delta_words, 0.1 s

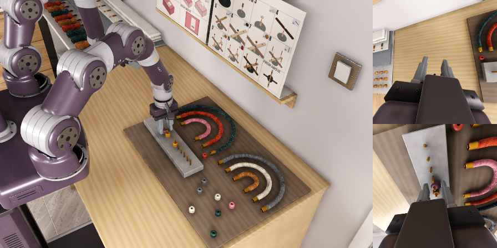R -81 913 980, 1 100 0, 86 -1 51, 31. L -202 770 1231, 49 72 49, 30 39 -87, 36. Base. Camera 973, 0 67 74, 100 0 0

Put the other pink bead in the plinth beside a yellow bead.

R right 12 up 24 near 18 L right 0 B500500500
